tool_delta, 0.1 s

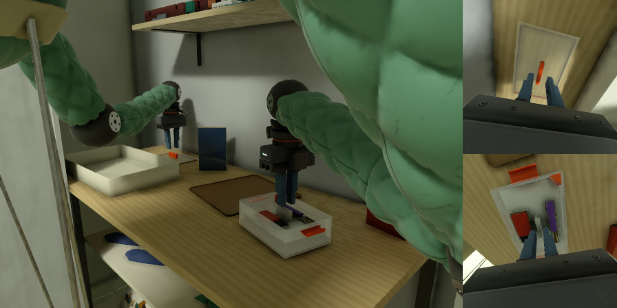R 115 276 675, 0 100 0, 87 0 49, 15. L -236 300 1303, 0 100 0, -73 0 -68, 25. Camera 1097, 0 25 97, 100 1 0

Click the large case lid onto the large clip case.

R500500500 L500500521
